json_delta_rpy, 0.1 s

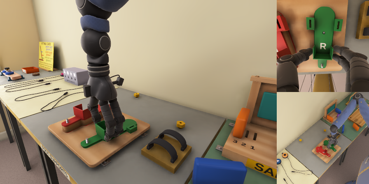R 568 -286 835, 2 0 -100, -44 -90 0, 62, tips 0 -43 176, 15 42 178, -15 41 178. Camera 204 -547 1112, 88 34 -34, 36 -93 0

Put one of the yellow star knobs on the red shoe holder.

{"arm": {"position": {"x": 1.2, "y": 0.1, "z": 9.9}}}
